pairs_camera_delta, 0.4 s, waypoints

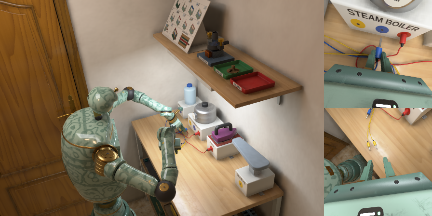R 58 236 1685, 18 51 84, 98 -5 -18, 30. L 150 146 2138, 59 58 56, 32 46 -83, 16. Base. Camera 2166, -9 -85 -52

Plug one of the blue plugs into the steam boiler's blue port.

R: position x=+0 y=+0 z=+0 | L: position x=+3 y=+3 z=+3 rotation rx=+0.2 ry=-0.1 rz=+0.1 grip=-16 | base forward=+0 left=+0 turn_left=+0.0
